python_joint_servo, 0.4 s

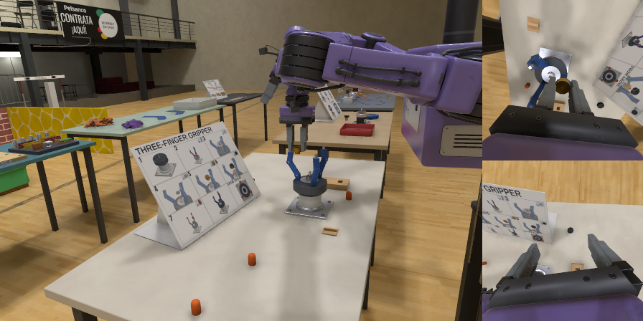R joints 128 58 67 111 63 87 20, 560 -246 1124, 50 0 -87, 9 -99 6, 94. L joints 103 10 81 95 72 99 137, 423 -58 994, 0 0 -100, 99 -11 0, 28. Torso joints 765. Base. Camera 273 900 1242, 31 -91 -28, -95 -31 -5
right.servo_j([2.234, 1.020, 1.166, 1.933, 1.093, 1.520, 0.350])
right.gripper.move(0.094)
left.servo_j([1.803, 0.176, 1.408, 1.659, 1.259, 1.724, 2.384])
left.gripper.move(0.028)
torso.move(0.765)
base.move(0.000, 0.000, 0.000)

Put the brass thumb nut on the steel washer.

right.servo_j([2.234, 1.018, 1.166, 1.932, 1.094, 1.520, 0.351])
left.servo_j([1.726, 0.059, 1.394, 1.657, 1.206, 1.669, 2.557])
left.gripper.move(0.000)
